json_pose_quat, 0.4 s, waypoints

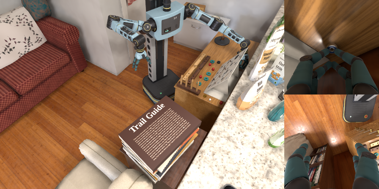R 322 -427 991, 0 0 -100, 0 100 0, 112, tips 19 -66 131, 19 66 131, -19 66 131, -19 -66 131. L 619 459 713, 32 -12 -94, 34 94 0, 11, tips 18 14 131, 19 -13 131, -19 -5 130, -19 5 130. Base. Camera 1314 -928 1972, -58 27 -77, 51 86 -8
{"right": {"position": [0.322, -0.427, 0.991], "rotation": [0.001, 0.000, -1.000, -0.001], "gripper": 0.112, "thumb": [0.019, -0.066, 0.131], "index": [0.019, 0.066, 0.131], "middle": [-0.019, 0.066, 0.131], "ring": [-0.019, -0.066, 0.131]}, "left": {"position": [0.619, 0.459, 0.713], "rotation": [0.173, 0.168, 0.970, -0.031], "gripper": 0.011, "thumb": [0.018, 0.014, 0.131], "index": [0.019, -0.013, 0.131], "middle": [-0.019, -0.005, 0.130], "ring": [-0.019, 0.005, 0.130]}, "base": [0.000, 0.000, 0.000]}

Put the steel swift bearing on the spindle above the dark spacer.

{"left": {"position": [0.620, 0.459, 0.719], "rotation": [0.173, 0.169, 0.970, -0.031], "gripper": 0.000, "thumb": [0.018, -0.002, 0.124], "index": [0.019, 0.011, 0.119], "middle": [-0.019, 0.013, 0.120], "ring": [-0.019, -0.014, 0.119]}}
